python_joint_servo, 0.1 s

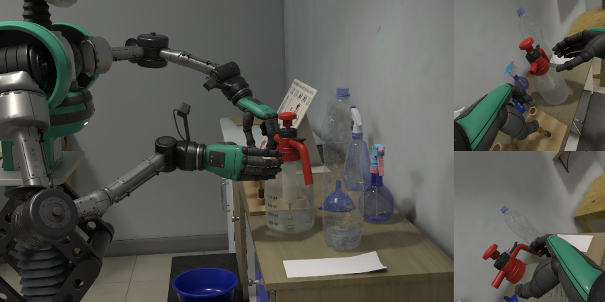R joints 10 30 -42 121 133 63 -25, 512 -102 1048, 87 47 -15, 48 -88 1, 75, tips 15 2 124, 21 92 125, 4 92 125, -13 93 122, -27 95 107. L joints 95 47 -103 104 74 -39 31, 520 64 1026, 1 -13 -99, -81 58 -9, 28, tips 15 -26 124, 24 -69 126, 6 -69 126, -10 -40 66, -21 -39 60. Torso joints 341. Base. Camera 363 -1371 1331, 5 98 -21, 100 -6 -5
right.servo_j([0.172, 0.520, -0.742, 2.117, 2.314, 1.104, -0.435])
right.gripper.move(0.075)
right.move_thumb(0.015, 0.002, 0.124)
right.move_index(0.021, 0.092, 0.125)
right.move_middle(0.004, 0.092, 0.125)
right.move_ring(-0.013, 0.093, 0.122)
right.move_little(-0.027, 0.095, 0.107)
left.servo_j([1.664, 0.825, -1.791, 1.821, 1.291, -0.680, 0.546])
left.gripper.move(0.028)
left.move_thumb(0.015, -0.026, 0.124)
left.move_index(0.024, -0.069, 0.126)
left.move_middle(0.006, -0.069, 0.126)
left.move_ring(-0.010, -0.040, 0.066)
left.move_little(-0.021, -0.039, 0.060)
torso.move(0.341)
base.move(0.000, 0.000, 0.000)

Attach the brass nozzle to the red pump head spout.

right.gripper.move(0.076)
right.move_middle(0.004, 0.093, 0.125)
right.move_ring(-0.013, 0.092, 0.122)
right.move_little(-0.028, 0.095, 0.107)
left.servo_j([1.648, 0.822, -1.792, 1.765, 1.464, -0.678, 0.215])
left.gripper.move(0.029)
left.move_thumb(0.015, -0.024, 0.125)
left.move_ring(-0.010, -0.041, 0.066)
